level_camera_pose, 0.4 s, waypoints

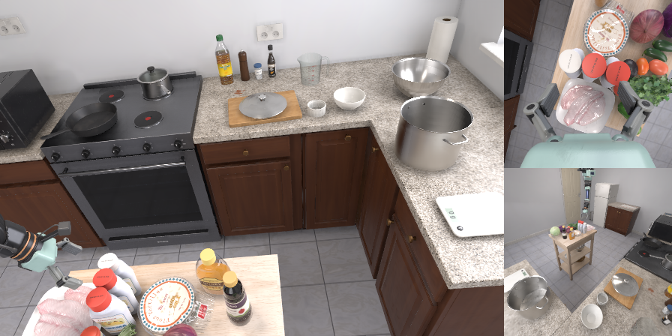R -520 713 471, 39 91 16, 37 0 -93, 96. Base. Camera 950, -7 67 74, 99 11 0
R370678368539591516537500407096 B500500500

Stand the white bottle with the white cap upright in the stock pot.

B534461550
